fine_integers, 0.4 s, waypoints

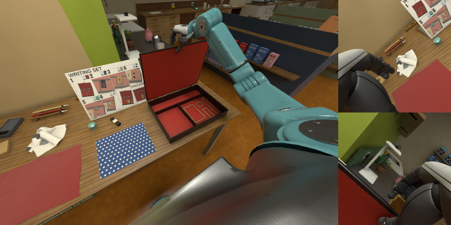R 658 -407 1175, 45 0 -89, 89 -1 45, 34, tips 15 23 124, 21 73 126, 4 72 125. L 347 362 1171, 0 0 -100, -100 0 0, 96, tips 15 12 123, 21 -106 124, 5 -107 126. Base. Head -32 49. Camera 124 -41 1392, 56 -35 -75, -52 -85 0
65837,-40707,117547,19712,19524,4713,3398,1530,2340,12404,2118,7277,12555,425,7199,12518,34732,36153,117062,-22208,22211,8,9600,1517,1203,12308,2120,-10567,12424,452,-10672,12563,0,0,0,-5515,8503

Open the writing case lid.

70958,-40765,117670,19988,19840,4268,3493,1532,2243,12402,2104,7314,12608,428,7219,12524,34745,36162,117059,-22212,22217,1,9600,1517,1202,12308,2120,-10567,12424,445,-10680,12562,-9,-5,0,-5510,8502
